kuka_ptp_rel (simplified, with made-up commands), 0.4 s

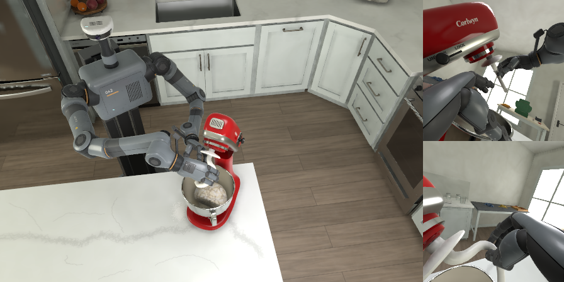R joints 80 29 -47 64 71 -48 33, 776 56 1271, 11 53 -84, 90 31 32, 11, tips 17 34 123, 25 62 125, 6 61 124, -13 52 119. L joints 14 34 -32 107 -58 -21 149, 619 56 1165, 62 -76 -20, -72 -45 -53, 96, tips 17 13 122, 29 -106 123, 6 -107 125, -18 -107 121. Torso joints 743. Base. Camera 1341 -315 2255, -54 36 -76, 57 82 -2

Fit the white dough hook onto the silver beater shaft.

R: PTP_REL {A1 0.00, A2 -0.15, A3 -0.01, A4 -0.12, A5 -0.13, A6 0.19, A7 -0.02}
R: GRIP(25.3)
R: SET_thumb({thumb_x -0.3, thumb_y -9.7, thumb_z 0.6})
R: SET_index({index_x 0.8, index_y 10.3, index_z 0.6})
R: SET_middle({middle_x 0.0, middle_y 10.4, middle_z 0.7})
R: SET_ring({ring_x -1.2, ring_y 12.9, ring_z 1.8})
L: PTP_REL {A1 0.03, A2 0.02, A3 0.09, A4 -0.10, A5 0.11, A6 0.12, A7 -0.03}
SET_base({forward 0.0, left 0.0, turn_left -0.05})
